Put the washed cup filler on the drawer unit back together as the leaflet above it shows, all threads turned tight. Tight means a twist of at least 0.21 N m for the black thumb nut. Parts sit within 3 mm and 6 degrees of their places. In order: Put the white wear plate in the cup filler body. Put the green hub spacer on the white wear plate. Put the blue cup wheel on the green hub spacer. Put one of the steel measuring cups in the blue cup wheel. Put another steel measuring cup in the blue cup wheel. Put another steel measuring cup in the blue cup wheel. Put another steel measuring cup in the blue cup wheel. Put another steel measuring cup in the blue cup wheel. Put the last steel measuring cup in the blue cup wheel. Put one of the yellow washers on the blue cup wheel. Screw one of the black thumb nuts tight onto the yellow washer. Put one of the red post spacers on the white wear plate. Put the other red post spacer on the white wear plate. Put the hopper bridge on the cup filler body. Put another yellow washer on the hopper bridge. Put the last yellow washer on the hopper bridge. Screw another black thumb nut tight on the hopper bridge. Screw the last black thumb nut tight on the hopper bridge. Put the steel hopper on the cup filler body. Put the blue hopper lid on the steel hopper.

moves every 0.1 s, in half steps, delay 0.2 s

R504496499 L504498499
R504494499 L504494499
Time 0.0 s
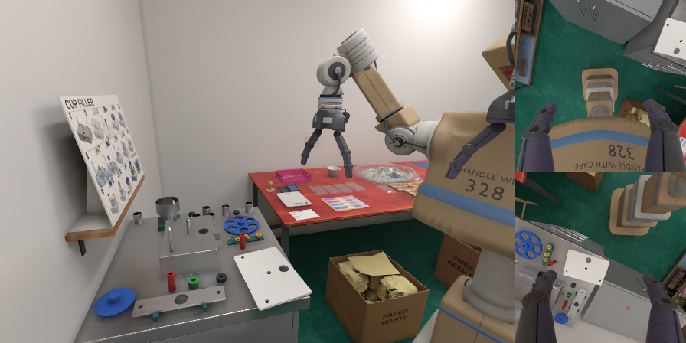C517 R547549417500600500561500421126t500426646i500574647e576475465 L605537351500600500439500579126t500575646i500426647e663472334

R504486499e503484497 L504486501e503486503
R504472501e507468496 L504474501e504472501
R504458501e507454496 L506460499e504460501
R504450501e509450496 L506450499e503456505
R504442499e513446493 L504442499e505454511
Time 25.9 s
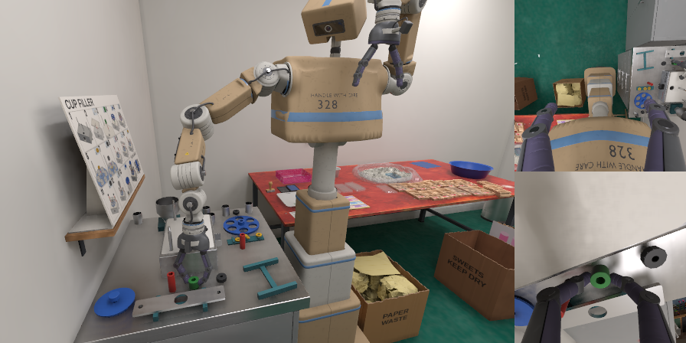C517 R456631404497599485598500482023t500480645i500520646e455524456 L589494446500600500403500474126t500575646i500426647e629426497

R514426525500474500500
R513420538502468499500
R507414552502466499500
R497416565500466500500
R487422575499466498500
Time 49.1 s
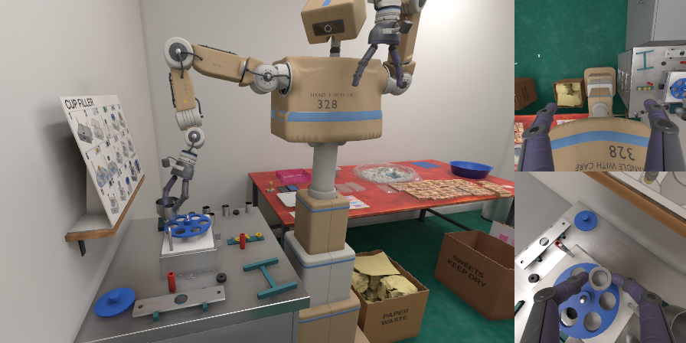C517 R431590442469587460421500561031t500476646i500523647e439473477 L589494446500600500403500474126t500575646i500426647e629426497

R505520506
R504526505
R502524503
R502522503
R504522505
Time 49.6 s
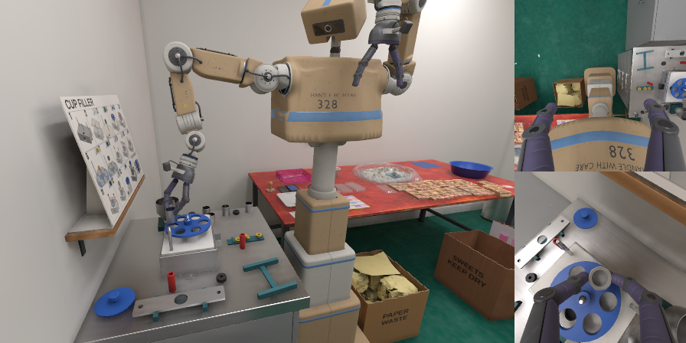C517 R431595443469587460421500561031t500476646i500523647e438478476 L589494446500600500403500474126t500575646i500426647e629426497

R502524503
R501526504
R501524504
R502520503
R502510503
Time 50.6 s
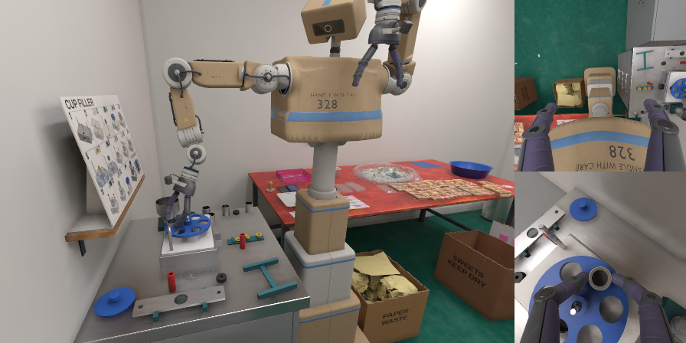C517 R431604443469587460421500561031t500476646i500523647e438488475 L589494446500600500403500474126t500575646i500426647e629426497

Rt500498500i500502500
Rt500496500i500504500
Rt500494500i500507500
Rt500495500
hold
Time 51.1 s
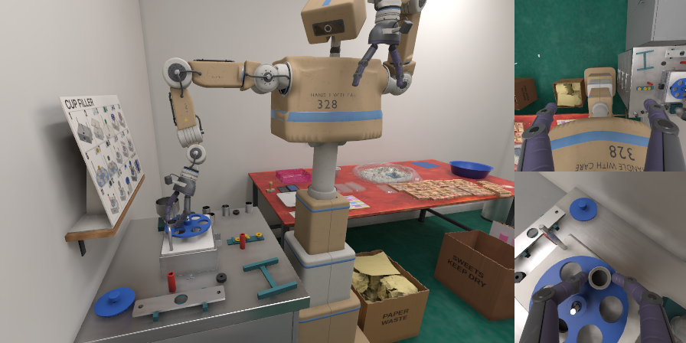C517 R431604443469587460421500561037t500472646i500526647e438488475 L589494446500600500403500474126t500575646i500426647e629426497

hold
R501490502
R501478502
R504462512502502499500t500498500i500502500
R509446528506506495500
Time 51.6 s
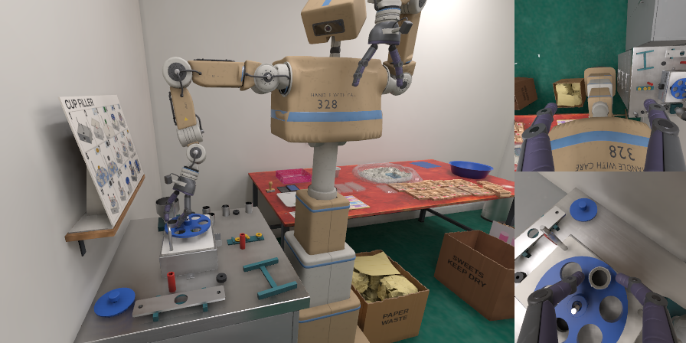C517 R431603443469586460421500561046t500468646i500531647e438486475 L589494446500600500403500474126t500575646i500426647e629426497

R515444554511510492500
R526458581518514487500
R535476599521518481500
R540492605523518477500
R545502606523520475500
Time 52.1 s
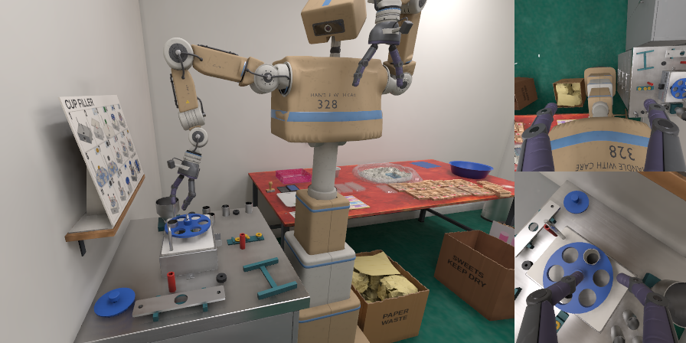C517 R435592455473592471426500568050t500466646i500533647e439473476 L589494446500600500403500474126t500575646i500426647e629426497

R548510599522520473500
R547518595522520473500
R548524589521522474500
R548530587519524473500
R547536585516526475500
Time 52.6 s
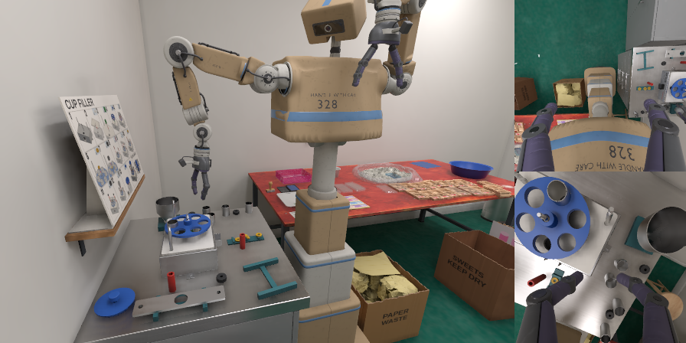C517 R447595481492599493440500580050t500466646i500533647e440471476 L589494446500600500403500474126t500575646i500426647e629426497

R544542585515528476500
R545548586512530476500
R540548583509528478500
R536548578508526481500
R528538564506520485500
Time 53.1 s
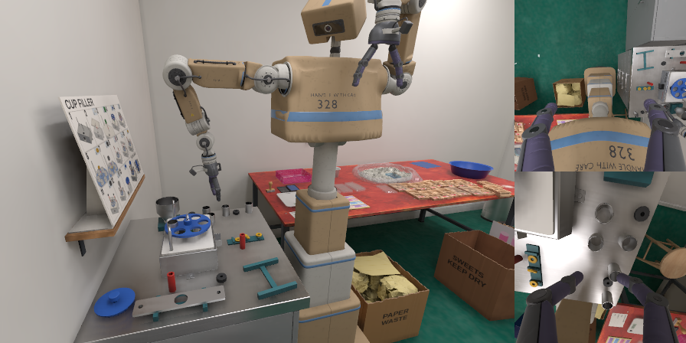C517 R459607503514599506462500592050t500466646i500533647e437486476 L589494446500600500403500474126t500575646i500426647e629426497

R521526547503514490500
R512512526501508494500
R506504511
hold
hold
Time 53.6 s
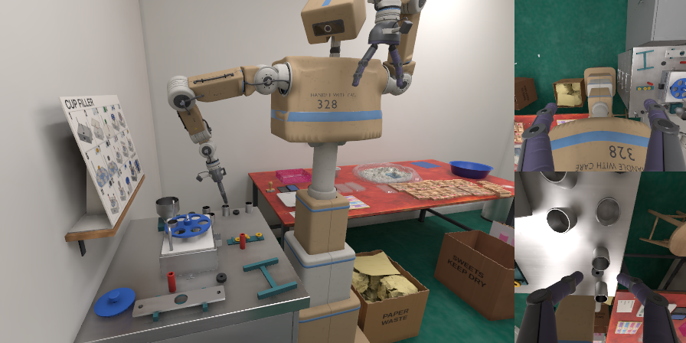C517 R465615515526596507475500597050t500466646i500533647e437503480 L589494446500600500403500474126t500575646i500426647e629426497

hold
R503506500
R503514500
R504526502
R502534503500500503500
R502530503
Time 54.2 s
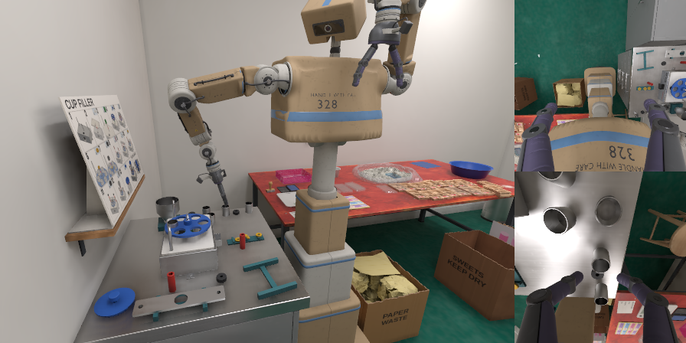C517 R465618515526596506475500597050t500466646i500533647e438506480 L589494446500600500403500474126t500575646i500426647e629426497

R501520502
R501514502
R502512503
R501506502
R501500502
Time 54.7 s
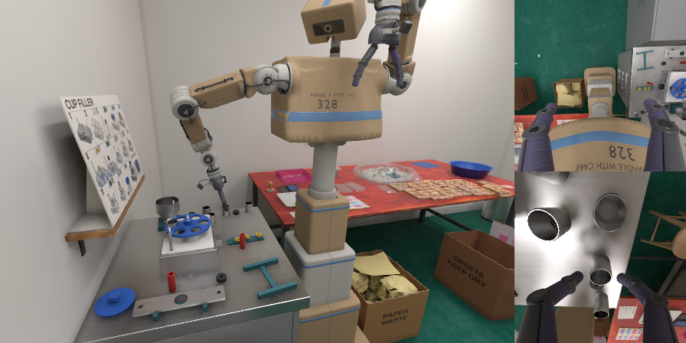C517 R465625515525597506475500597050t500466646i500533647e439511481 L589494446500600500403500474126t500575646i500426647e629426497

hold
Rt500505500i500495500
hold
Rt500505500i500494500
Rt500505500i500494500
Rt500505500i500494500
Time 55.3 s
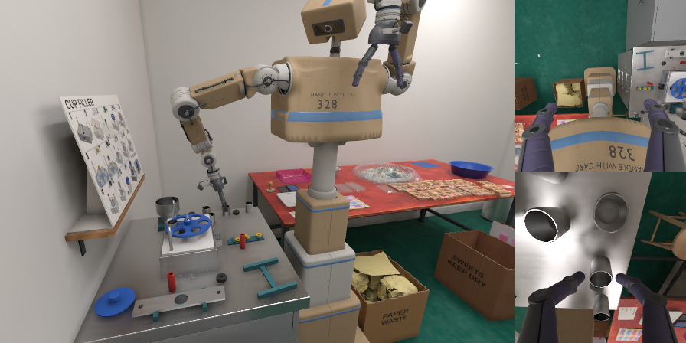C517 R465625515524597506475500597043t500470646i500530647e439511481 L589494446500600500403500474126t500575646i500426647e629426497

Rt500505500i500494500
Rt500505500i500499500
Rt500503499i500495498
Rt500506498i500489497
Ri500488496
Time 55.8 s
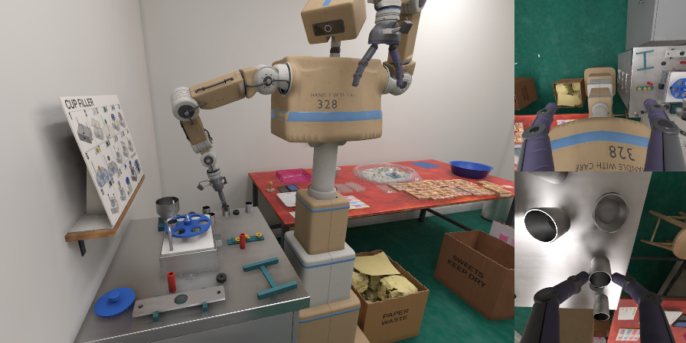C517 R465625515524597506475500597033t500476647i500525647e439511481 L589494446500600500403500474126t500575646i500426647e629426497

R502496503t500507498i500488497
R501486502
R500472500
R495454484500506497500
R489440463501512494500
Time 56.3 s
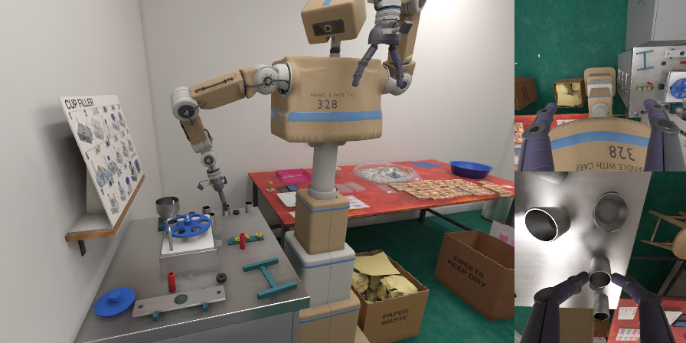C517 R465623515524597506475500597031t500476646i500523647e439509481 L589494446500600500403500474126t500575646i500426647e629426497

R482436440501520492500
R478436424503526490500
R474438417502528489500
R472442413500530490500
R473446415500530493500
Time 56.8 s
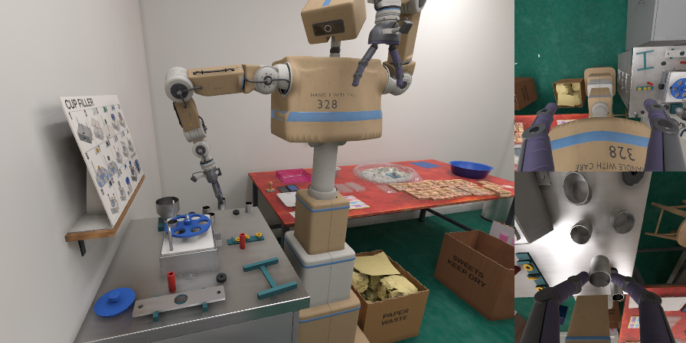C517 R462610504529595504488499599031t500476646i500523647e437493477 L589494446500600500403500474126t500575646i500426647e629426497

R472446416498530494500
R472448413498532494500
R474452412499532496500
R473454408499532498500
R474458409500532500500
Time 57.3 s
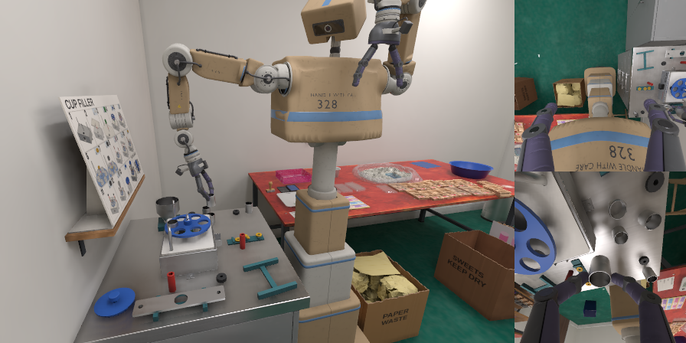C517 R454597480535593495515500599031t500476646i500523647e439475476 L589494446500600500403500474126t500575646i500426647e629426497

R474460409500534503500
R475464411500534503500e504482512
R478472419501536504500
R484482429501536504500
R486492435502536506500
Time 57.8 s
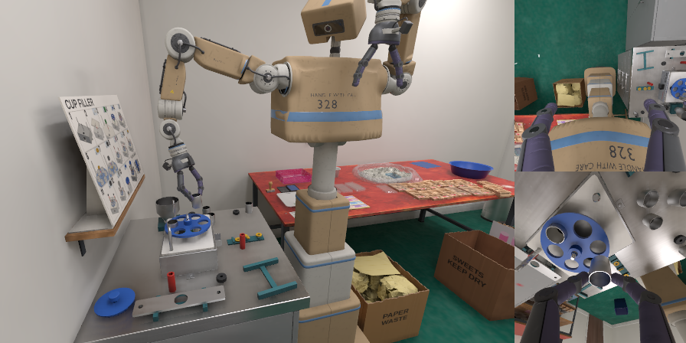C517 R447587456532594485543499590031t500476646i500523647e441466478 L589494446500600500403500474126t500575646i500426647e629426497

R488500441504536505500
R487512450505536506500
R485520456506534508500
R487520470505526506500
R491514484504518505500
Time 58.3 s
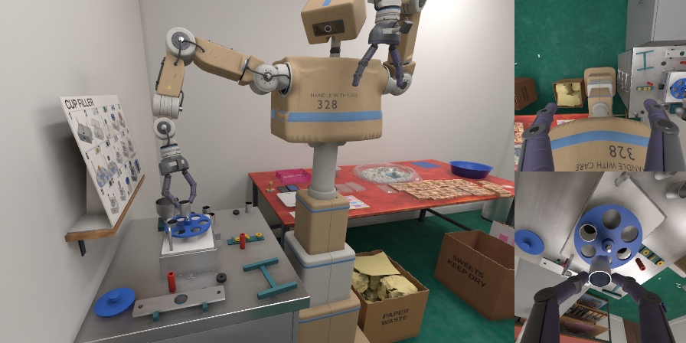C517 R442586438522595480570499571031t500476646i500523647e441468477 L589494446500600500403500474126t500575646i500426647e629427497

R496506495
R500500500
hold
hold
R501508504
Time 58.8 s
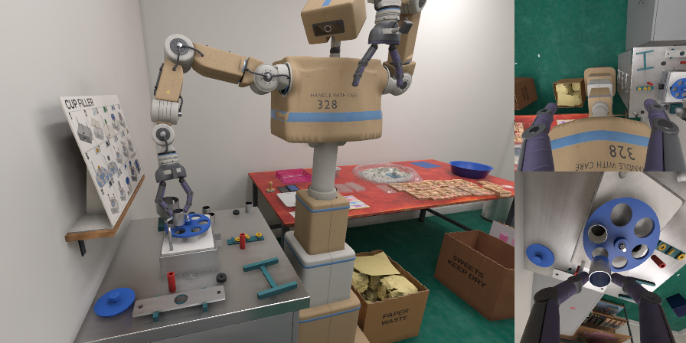C517 R439590433516597480580500561031t500476646i500523647e440473475 L589494446500600500403500474126t500575646i500426647e629426497

R501520504
R501526504
R500524503
R500520503
R502520503
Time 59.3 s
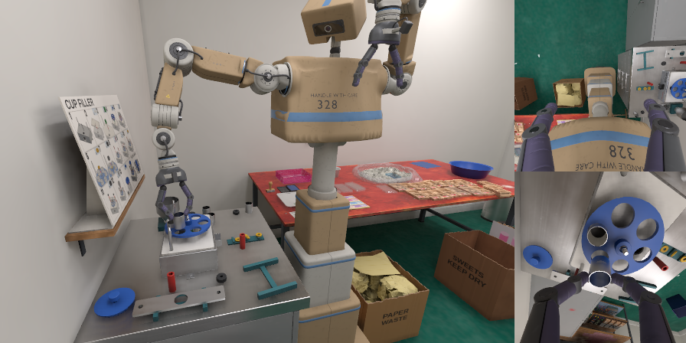C517 R439594434516597480579499561031t500476646i500523647e439476474 L589494446500600500403500474126t500575646i500426647e629427497

R502522503
R502526503498502501500
R502524503
R502520503
R501510502
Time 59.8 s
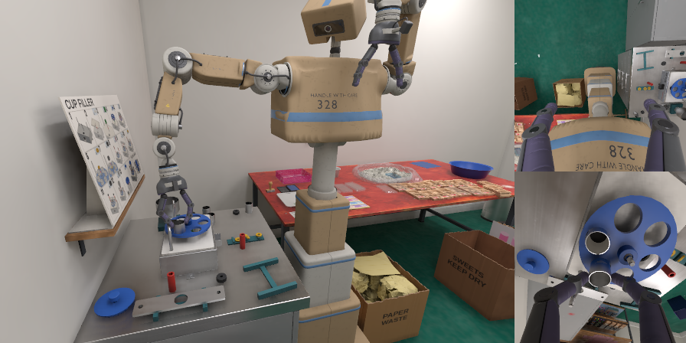C517 R439601434516597480580500560031t500476646i500523647e438482473 L589494446500600500403500474126t500575646i500426647e629426497

hold
hold
hold
R502496503t500504499i500495499
Rt500499500i500499500
Rt500498500i500502500
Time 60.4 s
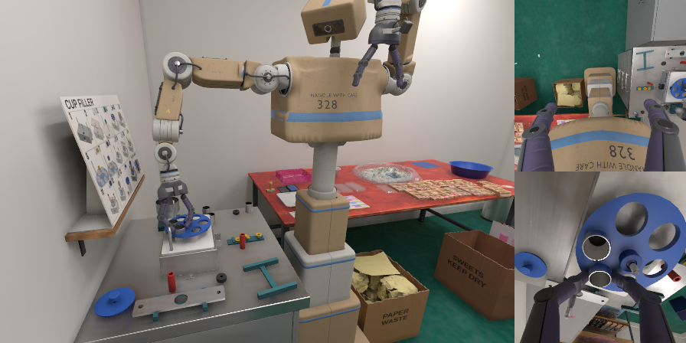C517 R439604434515597479580500560031t500476646i500523647e438485473 L589494446500600500403500474126t500575646i500426647e629426497

Rt500496500i500504500
Rt500493500i500508500
Rt500495500i500506500
hold
hold
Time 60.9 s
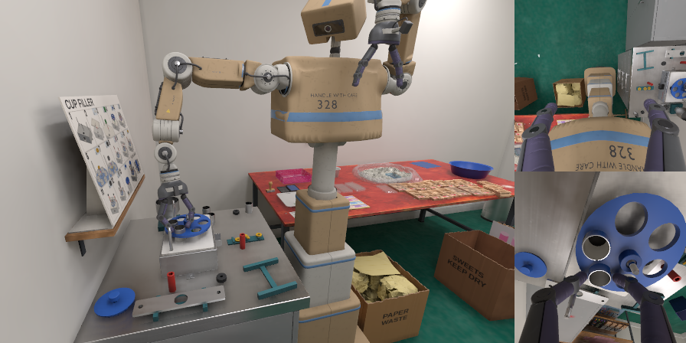C517 R439604434515597479580500560040t500471646i500527647e438485473 L589494446500600500403500474126t500575646i500426647e629426497

R501490502
R501478502
R506468508500496500500t500498500i500502500
R514462519499492498500
R529462538496486495500
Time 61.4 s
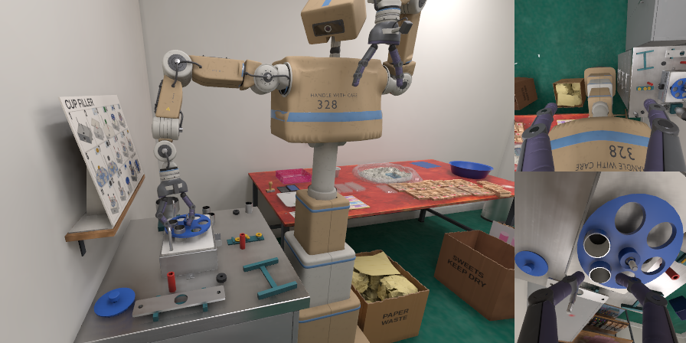C517 R439602433515597479580500560046t500468646i500531647e438484473 L589494446500600500403500474126t500575646i500426647e629426497

R546466561492476493500
R554476577490470490500
R558484589489466488500
R554494595490466487500
R555502602492466486500
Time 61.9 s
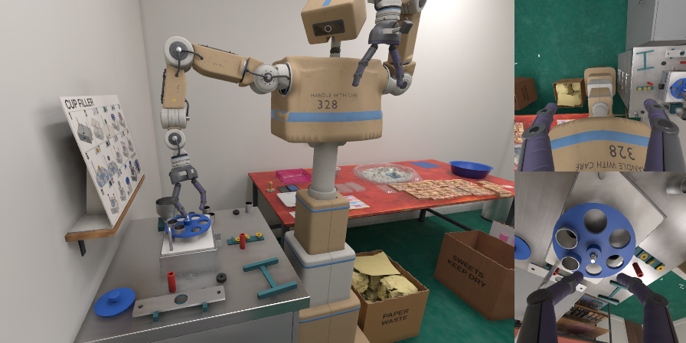C517 R449595447524594478567500574050t500466646i500533647e439473475 L589494446500600500403500474126t500575646i500426647e629426497

R552510601492466486500
R549516598493466488500
R549520598496466491500
R551524597497466492500
R552528599498466494500
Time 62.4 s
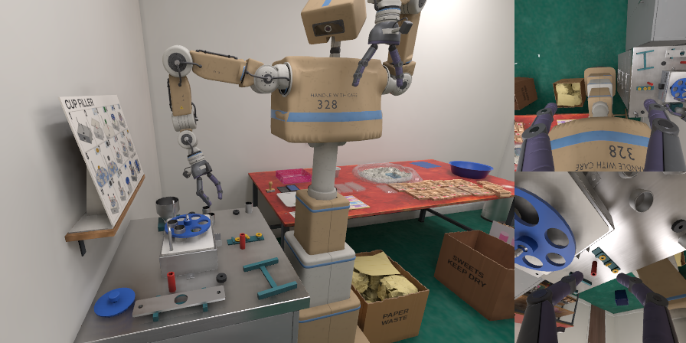C517 R463597472540590481541500591050t500466646i500533647e438477476 L589494446500600500403500474126t500575646i500426647e629427497

R550530595499464496500
R551532594499464496500
R552532591500464497500
R553532593502464499500
R553532593502464499500
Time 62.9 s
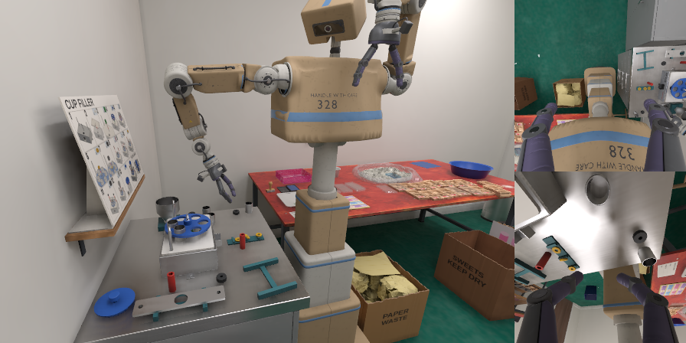C517 R478606499549587496507501600050t500466646i500533647e437495477 L589494446500600500403500474126t500575646i500426647e629427497

R549530588500466500500
R546526581500470500500
R537520565501476502500
R525514546501484502500
R514506525501490502500
